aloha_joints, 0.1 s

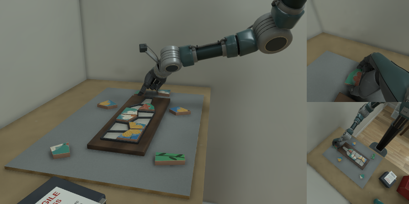R joints 12 36 -21 74 -8 -53 122, 575 -428 23, 54 8 -84, 14 -99 0, 31, tips 15 14 124, 15 78 125, 7 43 74, -10 41 66, -21 39 60. Torso joints 800. Base. Camera 276 502 354, 24 -90 -36, -97 -26 0
[0.204, 0.636, -0.369, 1.286, -0.145, -0.924, 2.127, 0.33, 0.015, 0.014, 0.124, 0.015, 0.078, 0.125, 0.007, 0.043, 0.074, -0.010, 0.041, 0.066, -0.021, 0.039, 0.060, 0.800, 0.000, 0.000, 0.000]

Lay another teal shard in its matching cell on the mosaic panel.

[0.205, 0.635, -0.370, 1.282, -0.144, -0.923, 2.126, 0.15, 0.015, 0.028, 0.122, 0.016, 0.065, 0.123, 0.007, 0.043, 0.071, -0.010, 0.041, 0.063, -0.021, 0.039, 0.057, 0.800, 0.000, 0.000, 0.000]
